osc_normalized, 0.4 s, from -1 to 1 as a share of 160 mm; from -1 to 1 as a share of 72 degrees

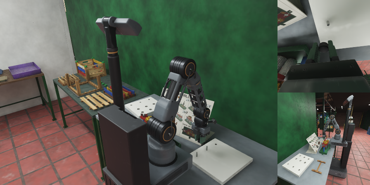R 365 -11 111, 0 0 -100, -5 -100 0, 27. Base. Camera -556 -663 918, 55 73 -40, 78 -62 -7

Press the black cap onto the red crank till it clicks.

[-0.032, 0.355, 0.452, -0.005, 0.002, 0.145, 0.64, 0.000, 0.000, 0.000]
